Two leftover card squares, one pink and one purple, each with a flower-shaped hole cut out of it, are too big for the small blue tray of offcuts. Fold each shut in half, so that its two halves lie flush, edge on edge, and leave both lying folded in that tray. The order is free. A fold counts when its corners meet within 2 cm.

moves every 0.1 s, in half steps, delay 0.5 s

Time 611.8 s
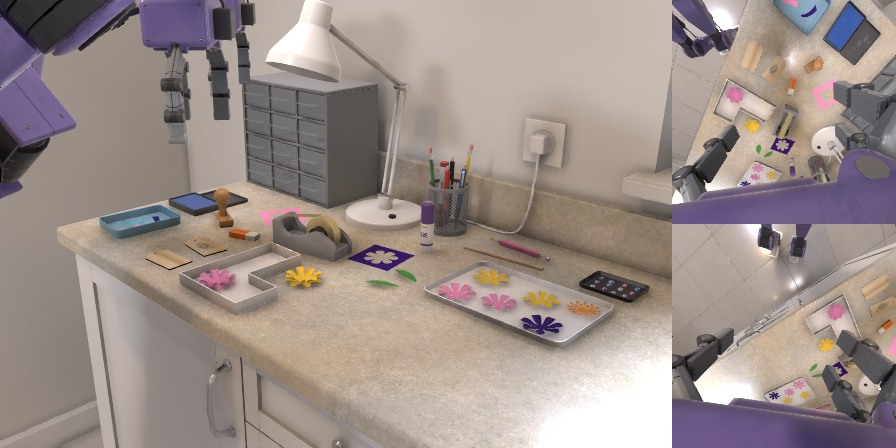C520 R454548466500600500502500600128e450501382 L449551563500600500502500600128e366503568

hold
R500498500 L500502500
R500492500e514516504 Le500496503
R498486501e522522505 Le500490503
R500482500e519514508 Le498484504
R500476500e513504507 Le499480506
R500468500e512496508 L500502500e499476508
R498464501499500498500e509490508 L500504500e500474510
R498462501e503484507 Le500470510
R497462500e502480506 Le502468512
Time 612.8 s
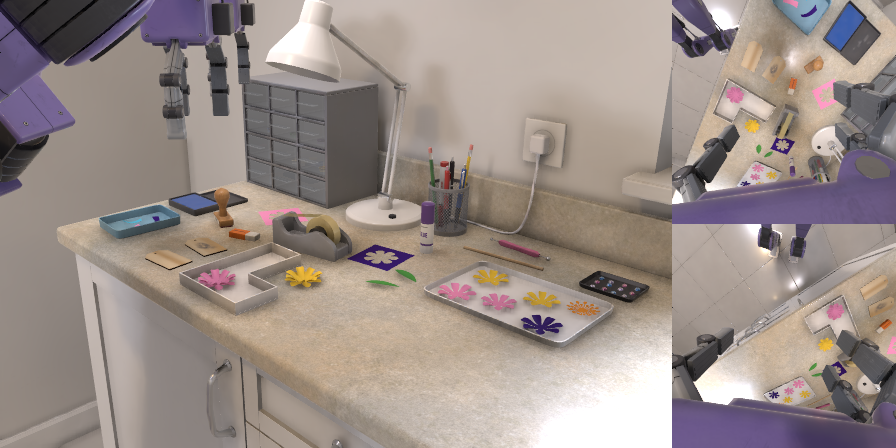C520 R454546466500600500502500600128e453503383 L449551563500600500502500600128e366502568

R500458500e498476504 Le501468514
R500458500500500500500e495472504 Le501470514
R500458500e493472503 Le504472515
R500460500e490472503 Le504476517
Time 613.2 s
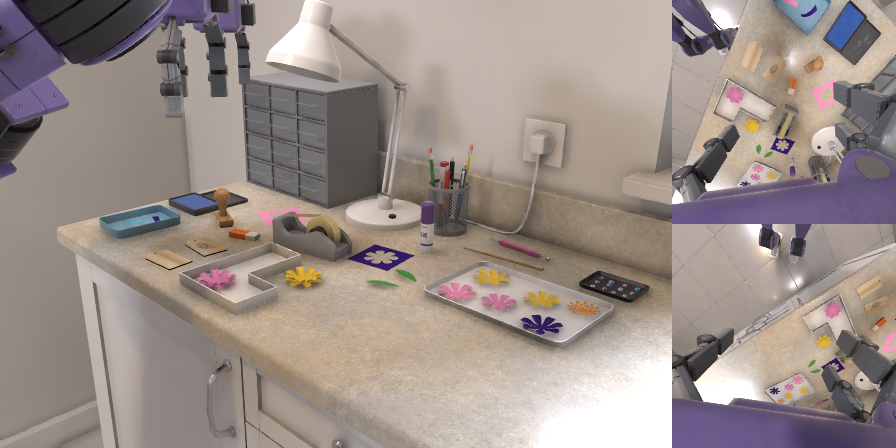C520 R453539466501600500502500600128e455502385 L449551563500600500502500600128e365497570

R500462500e488472504 Le504480517
R500468500e488476504 L500500500e504484515
R500474500e490482503 L500500500e504488515
R500478500e490486503 L500498500e503492513
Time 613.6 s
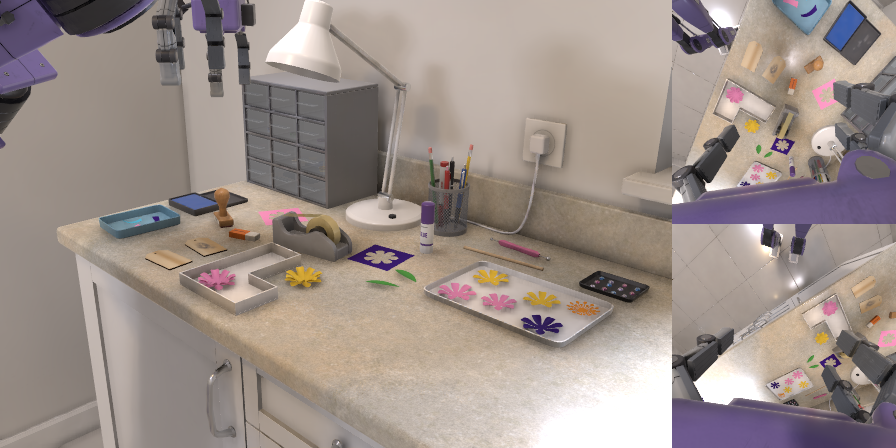C520 R453531466501600500502500600128e454497386 L449551563500600500502500600128e365490573

R503484500e493492503 Le500494510
R503492500e497502502 L500498500
R503496500501500502500e501508504
R503500500e502508503 L500498500
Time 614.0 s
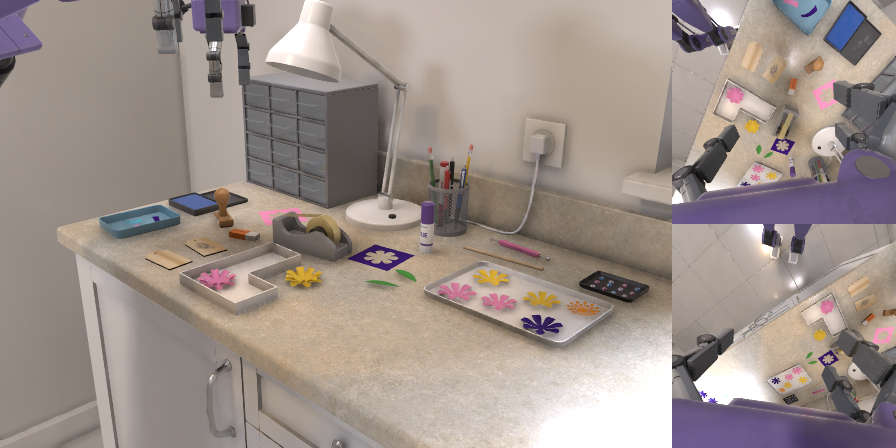C520 R453522465501600500502500600128e452491387 L449551563500600500502500600128e366485576

hold
hold
hold
hold
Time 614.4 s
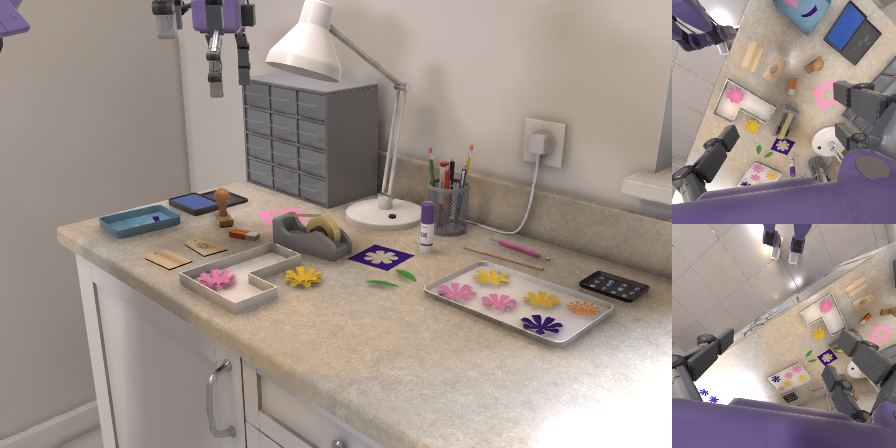C520 R453518466501600500502500600128e450489388 L449551563500600500502500600128e366484579

L496514488505500493500
L493532475508500488494
L493546465513502484500
L502554460516504482489
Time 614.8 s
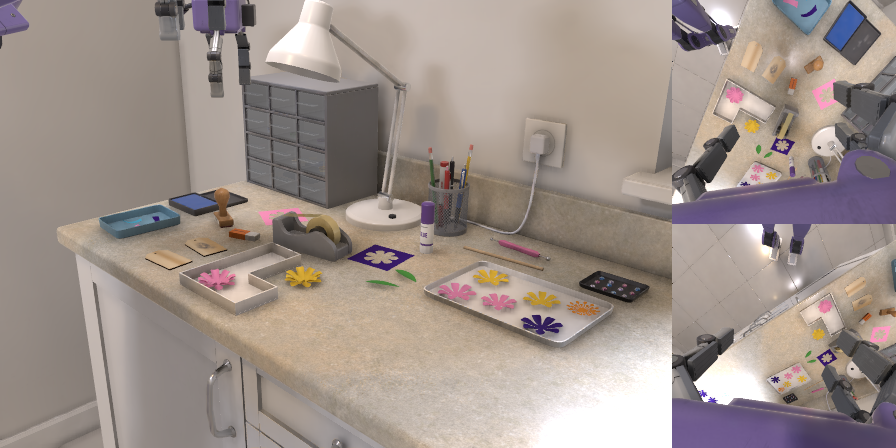C520 R454519466500600500502500600128e451491388 L449551563500600500502500600128e366484579

L519564454519510482500
L538572452522516483494
L555572453522522483500
L567570456522526483495
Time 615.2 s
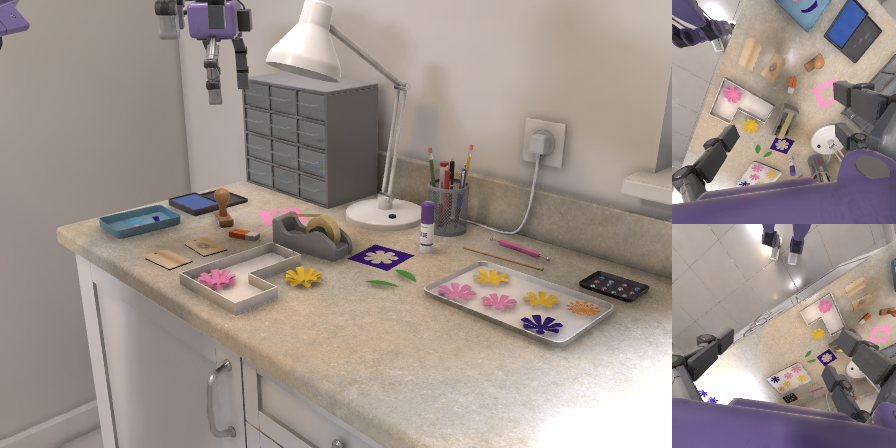C520 R454518466500600500502500600128e451491388 L448555561504600503502496600128e364482578

L578564460520526484500
L584560464520528484495
L587556468520530487500e579598493
L590554472518530488500e570588485
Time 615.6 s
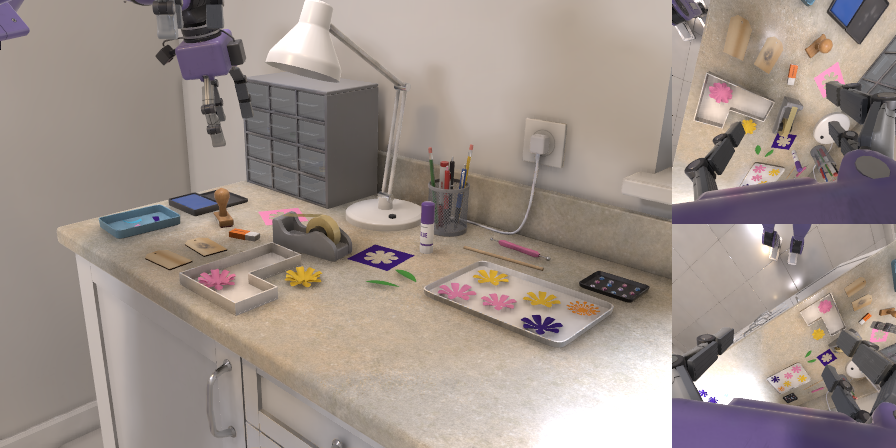C520 R454518465500600500502500600128e451490388 L451566552516598515506483598115e370487580

L588546476518528488500e560572483
L582544481516528488500
L574536484512524490500
L562526488511520491500
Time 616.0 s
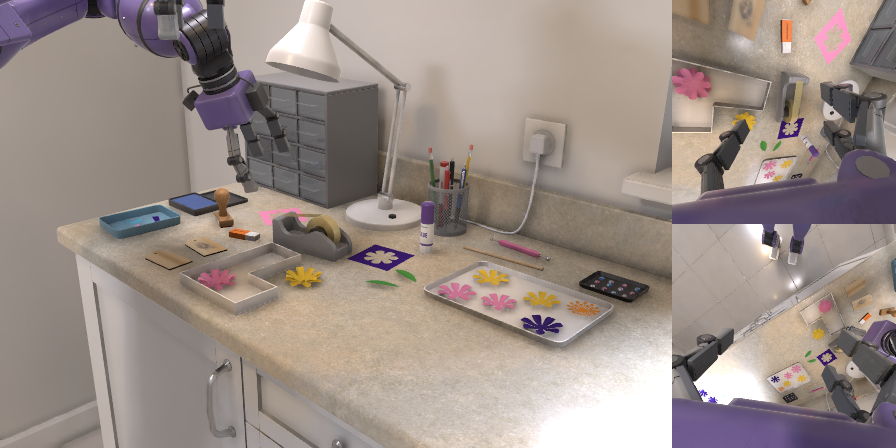C520 R454518466500600500502500600128e451490388 L468583542533590527523464590102e389510584

L548522493509516493500
L536516497506514495500
L520508499503508498500
hold
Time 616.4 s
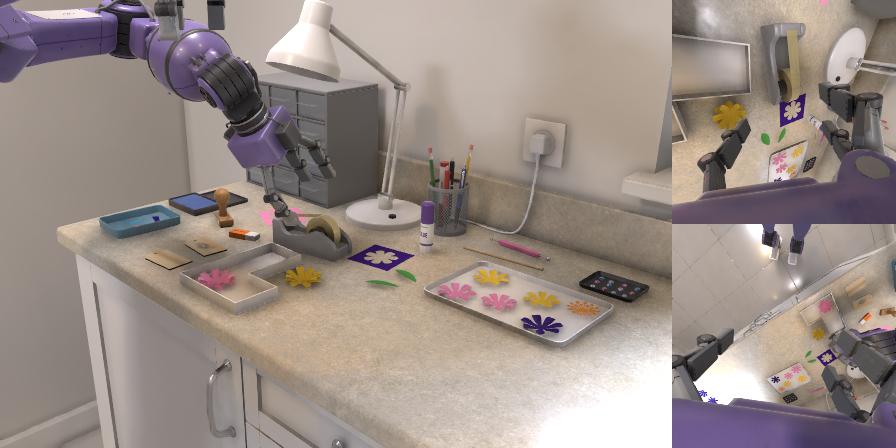C520 R454519466500600500502500600128e451491388 L485593537545584530537452580102e403527580

hold
hold
hold
hold
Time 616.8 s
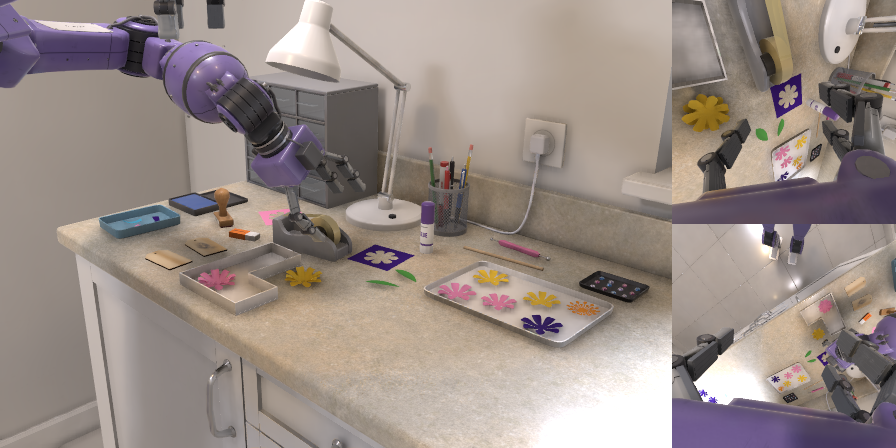C520 R454518466500600500502500600128e451491388 L498599534555579528545444569102e408534577

Le497512500
L502500499e490536500
Le485560497
Le482570494
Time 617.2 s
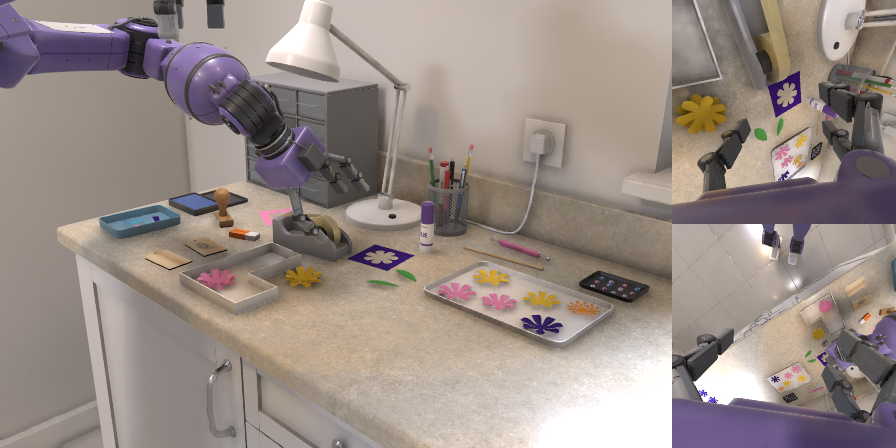C520 R454518466500600500502500600128e451491388 L499599534555579528546444569102e409534577

Le483574491
Le483578485
Le483580478
Le483582473
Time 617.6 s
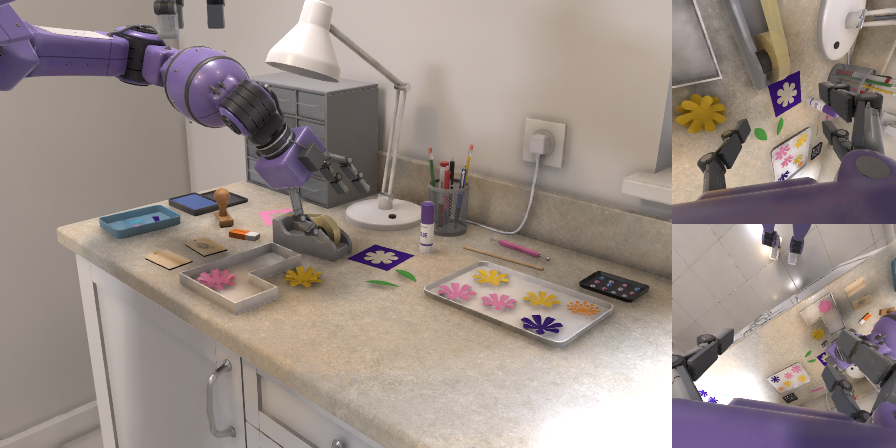C520 R454518466500600500502500600128e451491388 L499599534555579528546444569102e408537577

Le485584466
Le488584459
L502498499e490582452
L500500497502500499500e489580445
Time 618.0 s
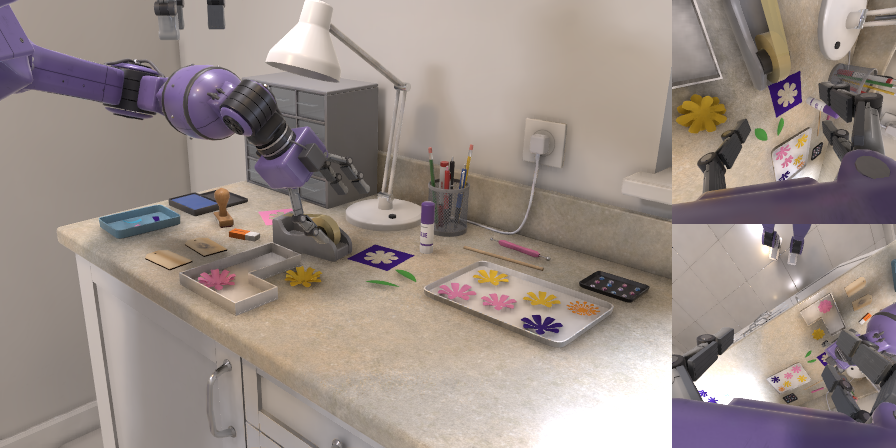C520 R454518466500600500502500600128e451491388 L499599534555579527546444569102e404553575

Le491576438
Le495570433
L500502500e497568428
Le498554437
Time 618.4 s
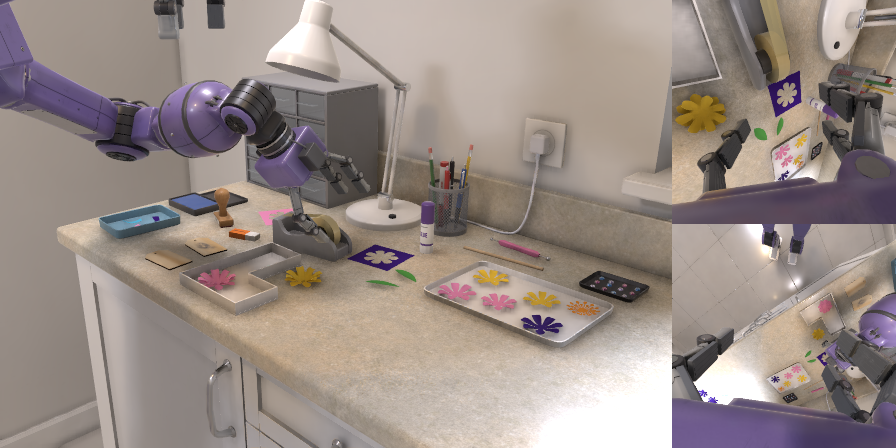C520 R454518466500600500502500600128e451491388 L499599534555579527546444569102e401571567

hold
hold
hold
hold
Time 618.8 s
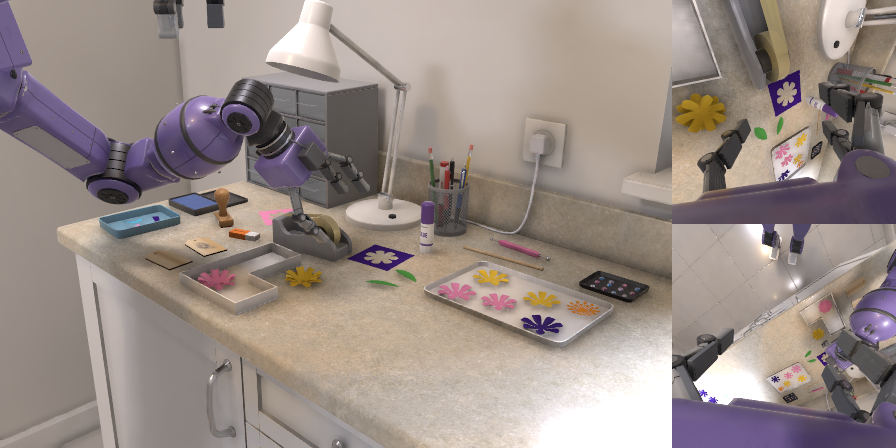C520 R454518466500600500502500600128e451490388 L499599534555579527546444569102e399587554

hold
L518502493498500501500
L538506487497498502500
L554514485495498507500
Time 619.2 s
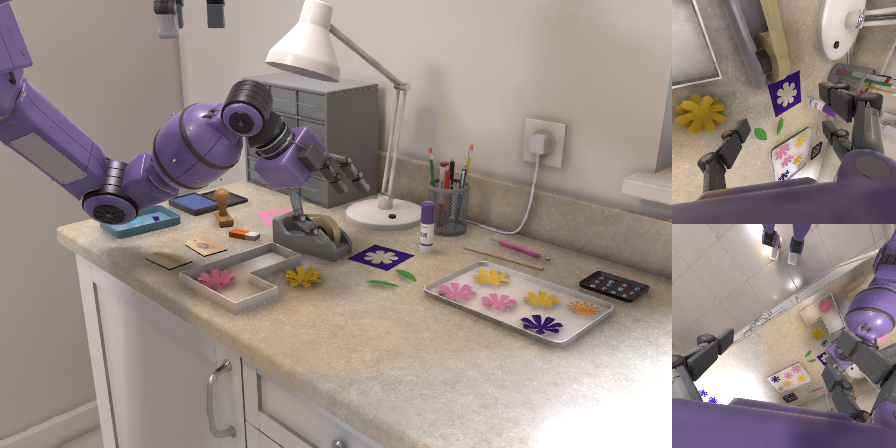C520 R454518466500600500502500600128e451490388 L499599534556578528546443569102e399594546

L558522487493498513500
L552528497488500520500
L539534507484500525500
L527536517483500529500
L516536523484500531500
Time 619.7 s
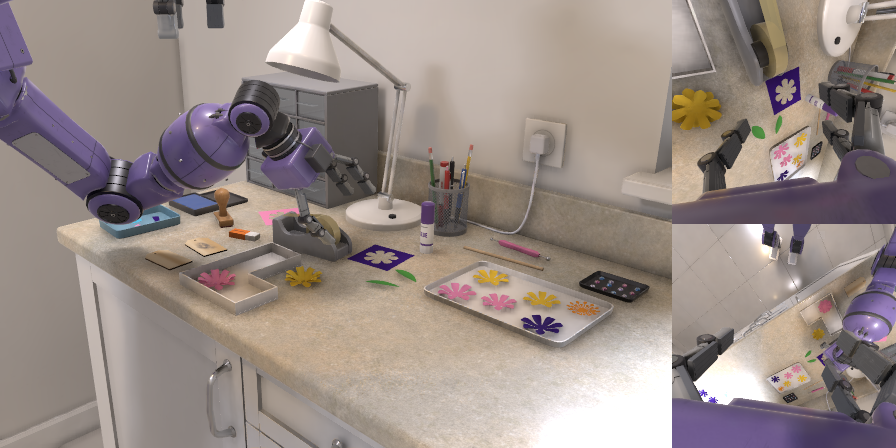C520 R454518466500600500502500600128e451490388 L503600533555579527546445570102e403593545

L507534528484500531500
L504532530484500528500
L504526530487500526500
L504522527490500523500
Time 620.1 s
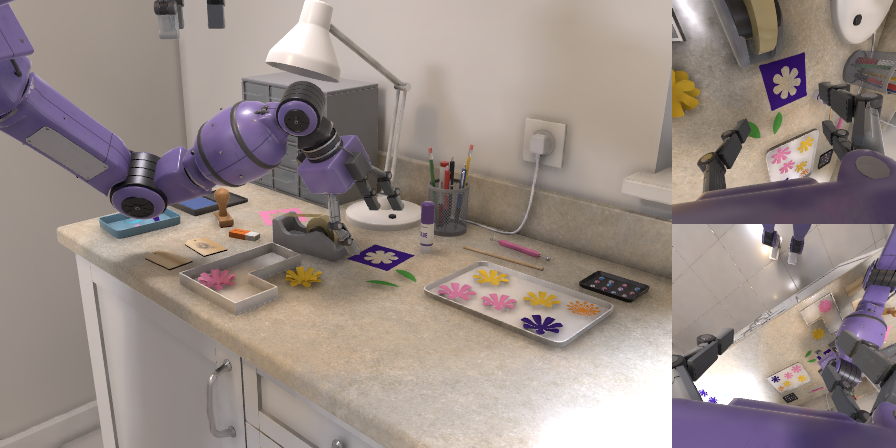C520 R454518465500600500502500600128e451490388 L514606532542588521552458574102e415588540

L505516522492500519500
L507514518494500515500
L508510517497498512500
L507508515498498510500
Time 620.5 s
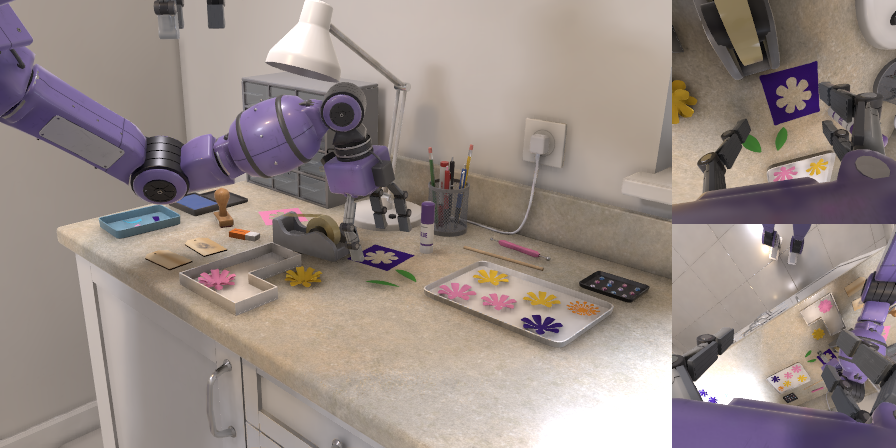C520 R454518466500600500502500600128e451490388 L517614538520598508560481578102e425581538

L505504509499500506500
L500502503
hold
hold
